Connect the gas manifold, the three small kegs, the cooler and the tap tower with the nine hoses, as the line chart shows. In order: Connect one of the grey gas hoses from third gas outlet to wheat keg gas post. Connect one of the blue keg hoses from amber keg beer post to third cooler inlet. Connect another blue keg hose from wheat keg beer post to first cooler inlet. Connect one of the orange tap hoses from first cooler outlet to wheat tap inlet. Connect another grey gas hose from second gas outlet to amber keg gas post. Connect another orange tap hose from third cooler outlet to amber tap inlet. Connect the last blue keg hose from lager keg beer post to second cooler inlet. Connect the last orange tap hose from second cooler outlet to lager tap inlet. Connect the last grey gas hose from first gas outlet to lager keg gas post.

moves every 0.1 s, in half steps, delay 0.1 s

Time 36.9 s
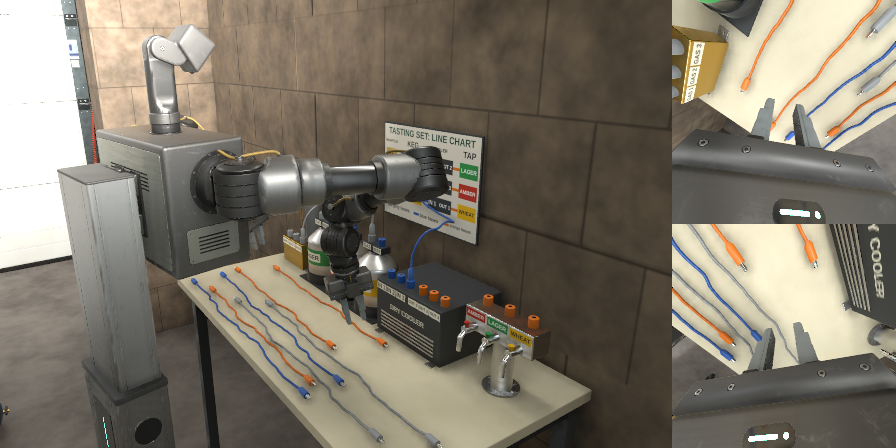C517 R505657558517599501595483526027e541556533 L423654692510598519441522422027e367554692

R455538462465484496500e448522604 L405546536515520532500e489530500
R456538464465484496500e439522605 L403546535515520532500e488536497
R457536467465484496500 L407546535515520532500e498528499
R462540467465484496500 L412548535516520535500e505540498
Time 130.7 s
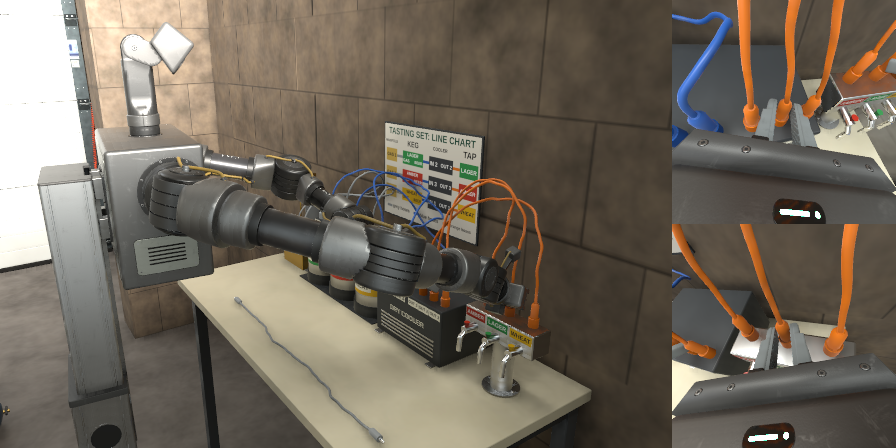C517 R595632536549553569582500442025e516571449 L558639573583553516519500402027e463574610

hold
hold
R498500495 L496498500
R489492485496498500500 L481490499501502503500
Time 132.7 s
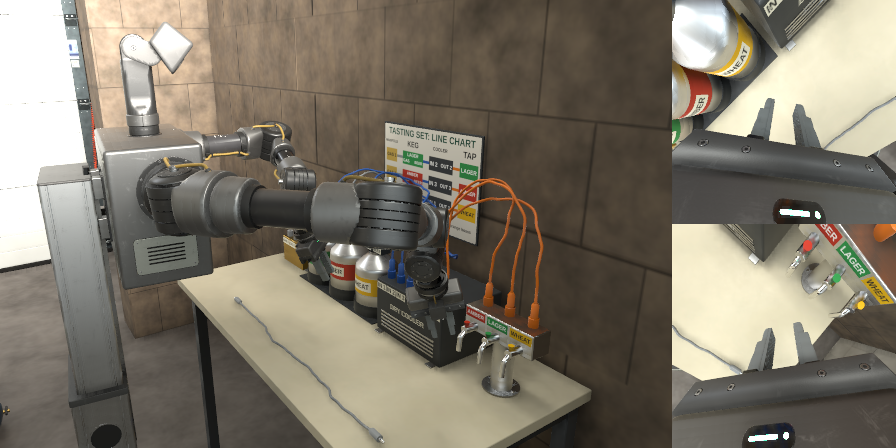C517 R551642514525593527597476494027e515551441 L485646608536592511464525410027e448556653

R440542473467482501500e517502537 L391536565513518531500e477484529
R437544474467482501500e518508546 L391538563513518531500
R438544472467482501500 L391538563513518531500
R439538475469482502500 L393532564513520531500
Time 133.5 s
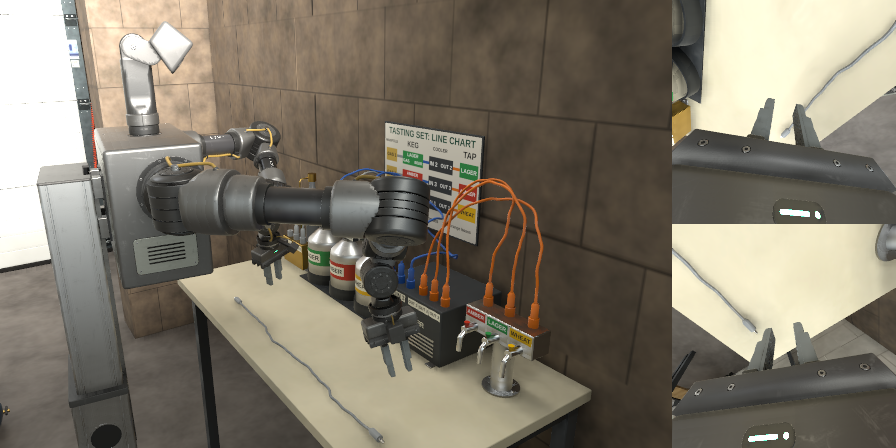C517 R527658503521597490594482528027e521555459 L443660633501597524434519427027e437559666

R442540474467482501500 L396534563513518531500
R444542474467482501500 L398534562513518531500
R449546477467482501500e499548595 L408538555514518530500
R461552479470482500500e493550595 L430546542514518528500
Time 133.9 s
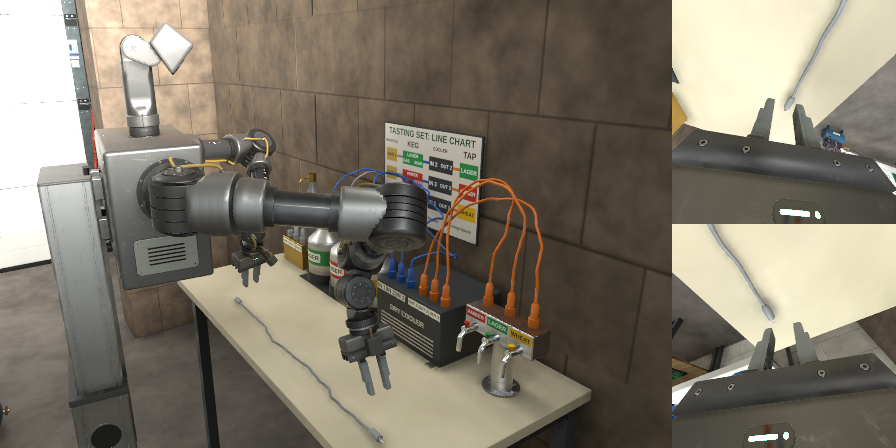C517 R514668497523592469589492544027e522565480 L421668647484593534421508439027e431567670

R476554486471484501500e488548590 L456550527512516524500
R490546492478488500500e488534575 L479544513509512519500
R498532495487494501500e490520550 L491530505505508513500
Re494508524 L498514499
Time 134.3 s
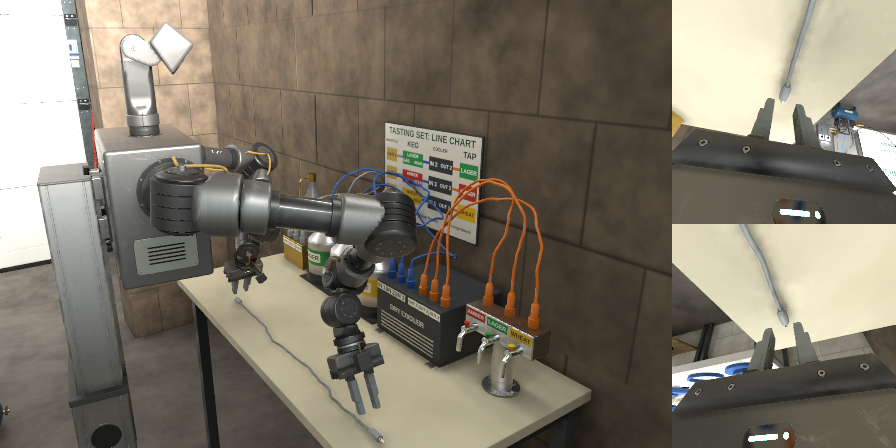C517 R511676495526587459585499552027e521571492 L415677651475587542415501447027e432575667

R498504499 L499504497501502503500
R499500502500500500500 L501500498
R500500500
hold
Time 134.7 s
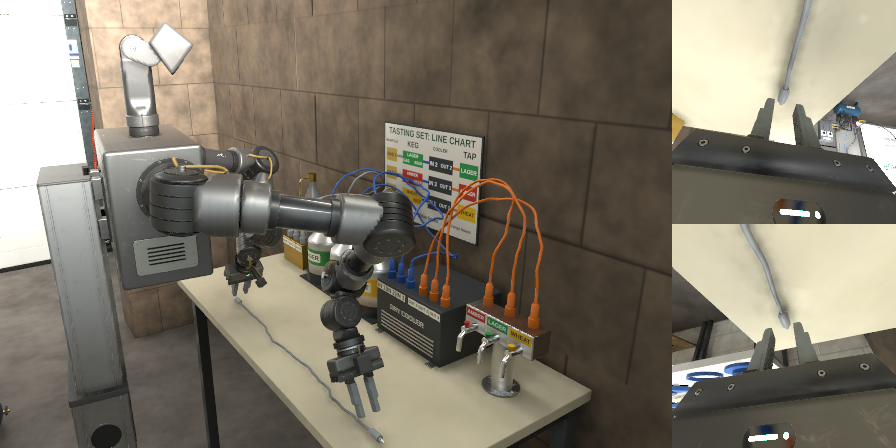C517 R511678495526587457585500552027e520572496 L414678650474587543415500448027e434577665

hold
R506516490500498500500 L494516508
R510532480 L489532517
R513540475 L484540522
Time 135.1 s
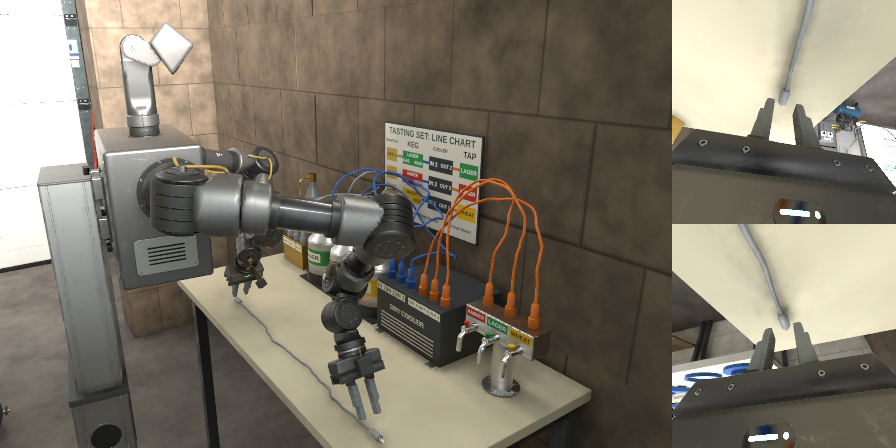C517 R512681493526587457585500553027e520574494 L414681652474587543415500448027e432579666

R513536479 L487536521
R511528485 L489528515
R506520490 L492520510
R502512494 L496512505
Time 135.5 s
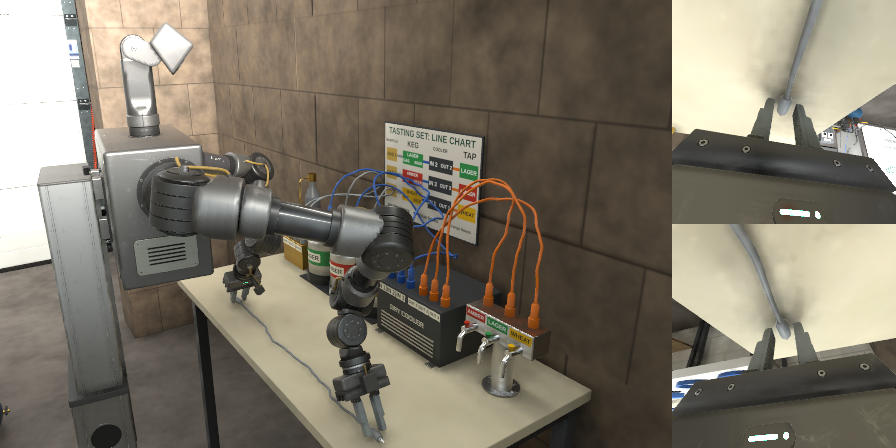C517 R514686490526587457585500553027e519578491 L412686655474587543415500448027e429583667

hold
R500500500
R500498500500500500473 L500500500500500500473
hold
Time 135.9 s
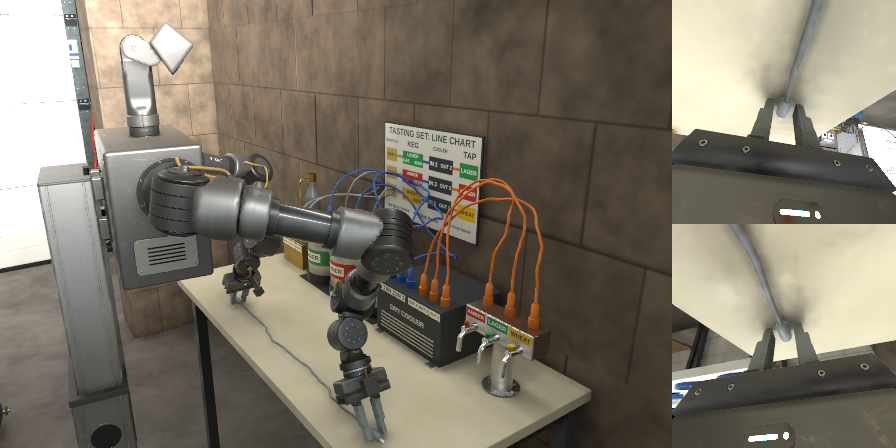C517 R514687489526587457585500553027e519579491 L411687655474587543415500448027e428584667

hold
hold
hold
hold
R499484502504502500500 L501484498498498495500
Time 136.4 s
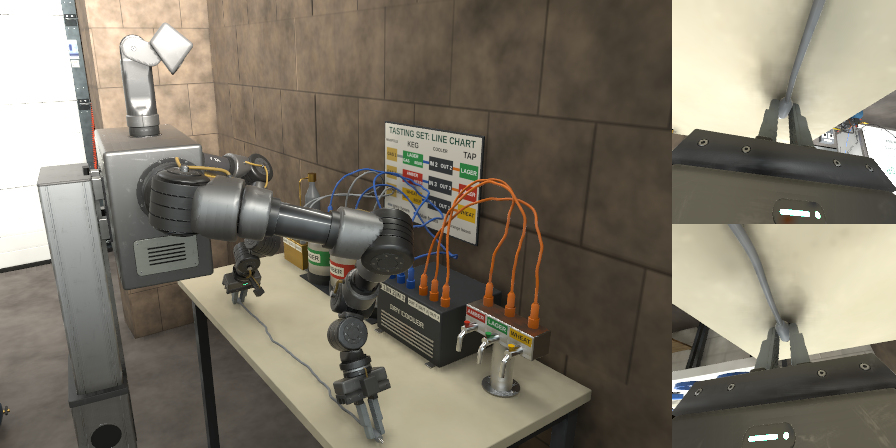C517 R514687489526587457585500553015e519579490 L411687655474587543415500448015e428584667

R498466504510506498500 L503464497497496492500
R500438506517510496500 L512436498493492486500e484434534
R500418506523516497500 L520418500489488480500
R503406508529520497500 L531406504487484475500
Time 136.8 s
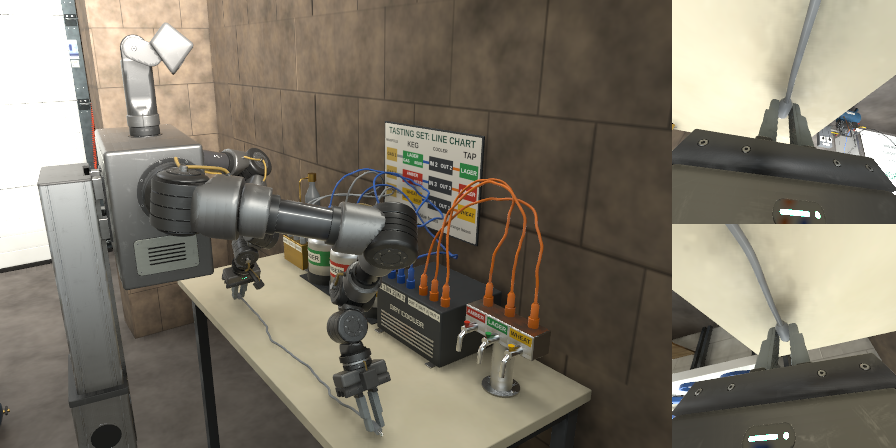C517 R514681490526589462587496550015e521573486 L412681655477589540416503445015e426577671

R505402509532522496500 L537402509486482472500
R507402509532522496500e498410410 L544402514486482470500
R510402508532524496500 L548404516484482470500
R510404508533524494500 L550404516484482470500
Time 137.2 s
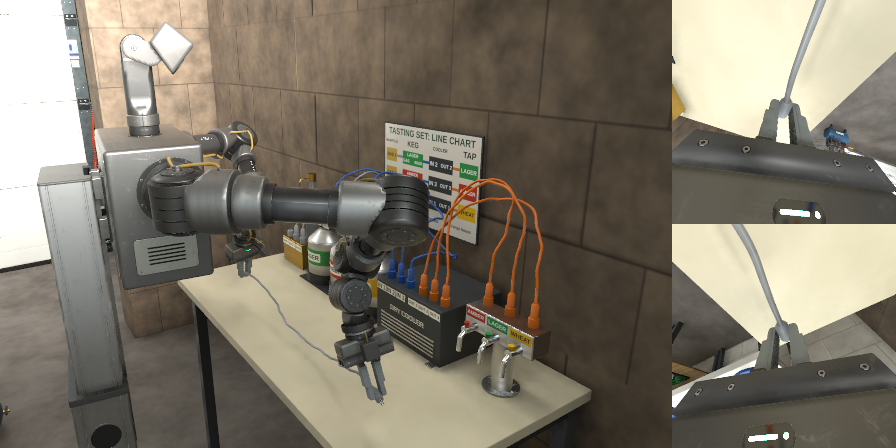C517 R515662492525594477592484535015e522556469 L419662657490595529424512436015e414558682

R510402508535524495500 L550402516484482472500
R508404508535522495500 L548402514486482472500e407434520
R510402508534522497500 L548402514486482470500e410444512
R510406508532522496500 L548406514486484470500e412458509
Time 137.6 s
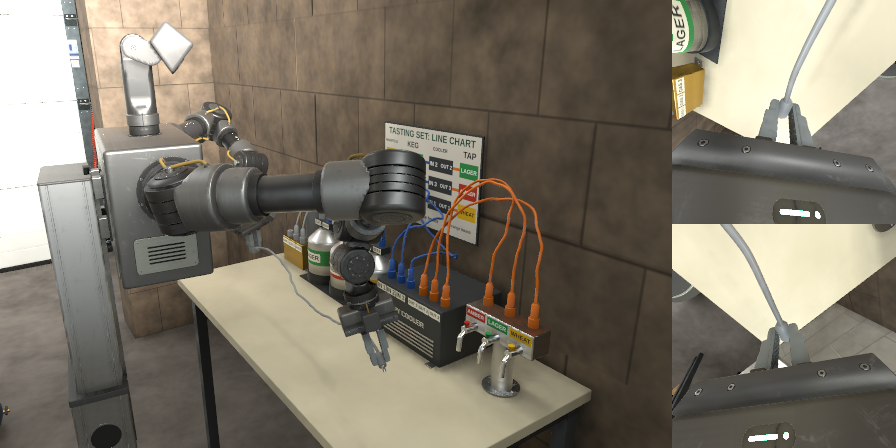C517 R517642494526597496596475515015e517542449 L429643660507598519436519425015e394543688

R511412509530520495500 L545412517487484473500
R508432506523516497500 L533432514489488480500
R507454505514510497500 L522454509493492486500
R504478502507506499500 L514478504497496492500
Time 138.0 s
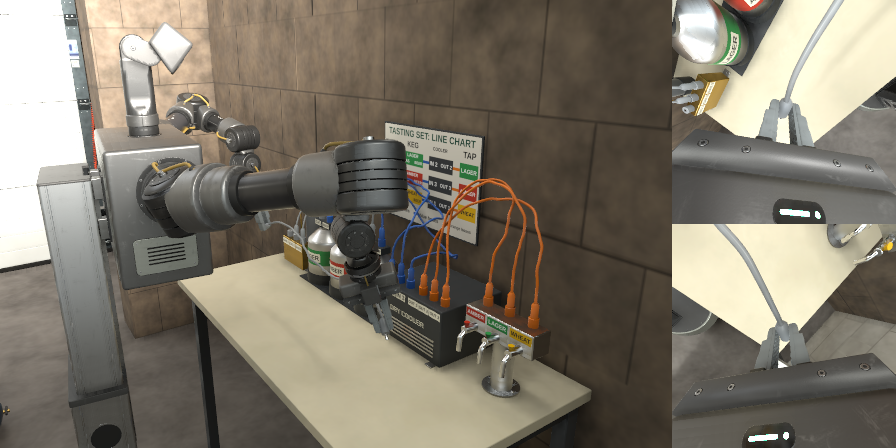C517 R519625495529595511596471497015e508535433 L437626663522597512448522417015e378537690

L507494503499498497500
R502500501 L502500501
L500500500
hold
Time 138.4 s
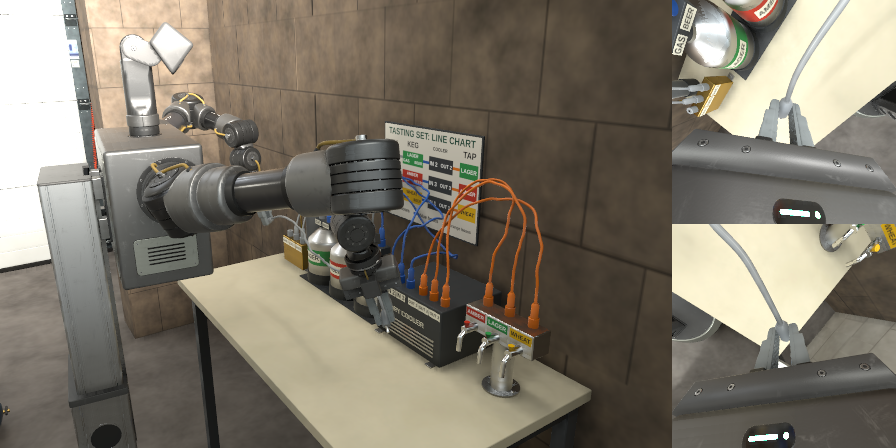C517 R520623495530594513595471493015e506534430 L439623663525596511450522416015e376536690

B500500501
B502500509
B506500522
R501500503 L499500502 B510500538
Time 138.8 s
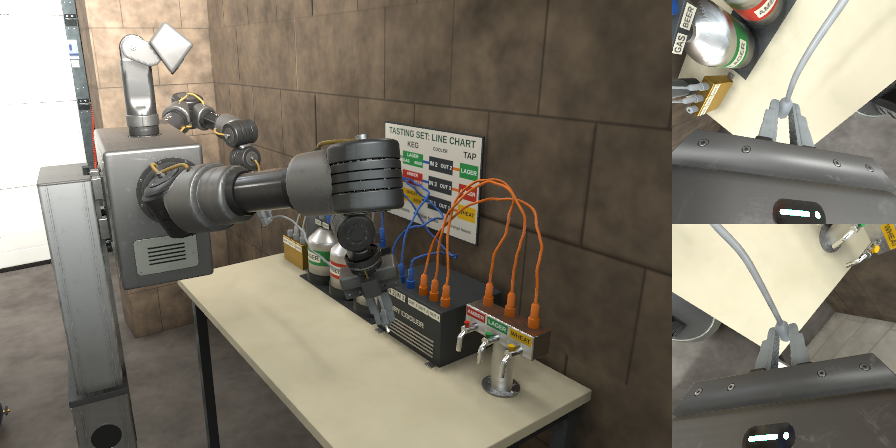C517 R520622497530594514595471495015e510534434 L437622664525596511452523415015e373536690

B513501552
R501500507 L498502506 B516501564
B518501570
B520501574
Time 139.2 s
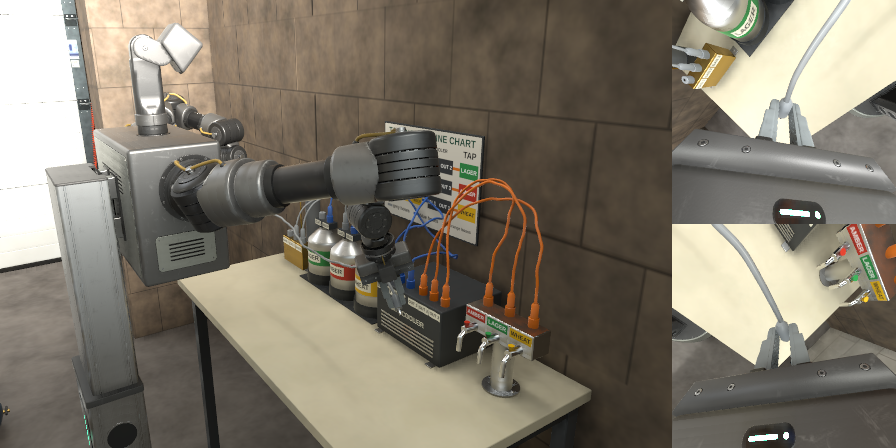C517 R528623518527594518595471507015e525534453 L424623672523596515463523410015e357536690

L498500499 B520501575
R500500500 B519501574
B517501567
B515501559
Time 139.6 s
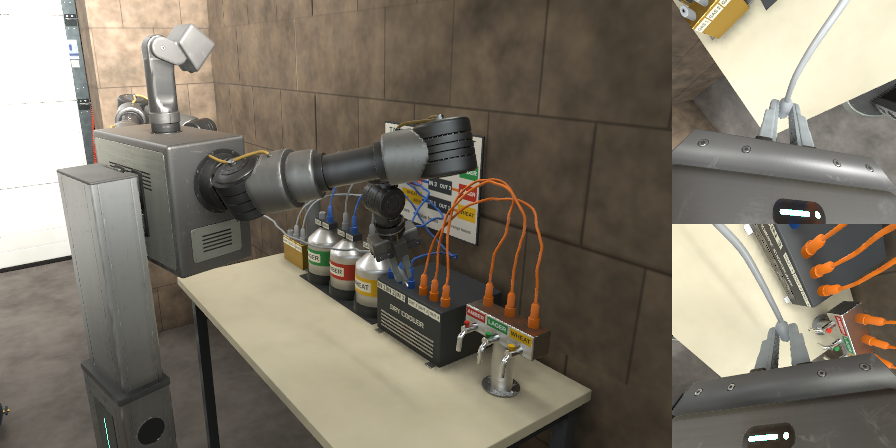C517 R534623553523595523592471527015e545534488 L400623682520596519483523404015e331537685

R497498497 B512501545
L501498498 B508501530
B504500514
R503500493 L506496496
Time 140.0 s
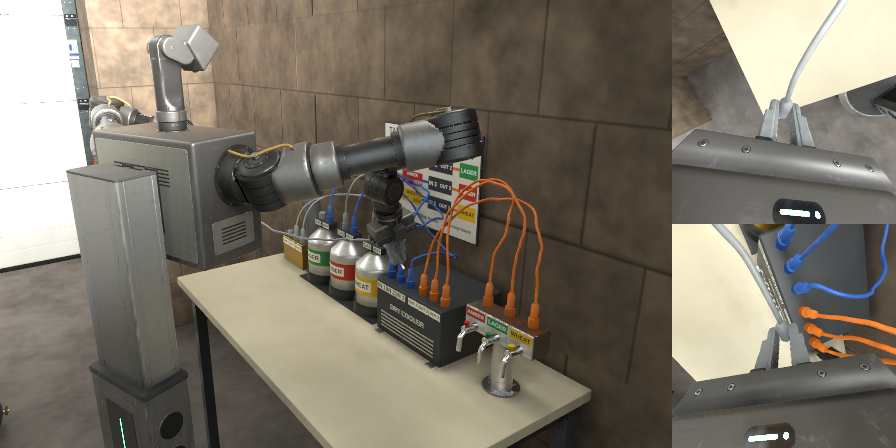C517 R534622578520595526587471540015e554534515 L382623686517596521497522403015e314537678

hold
hold
hold
hold
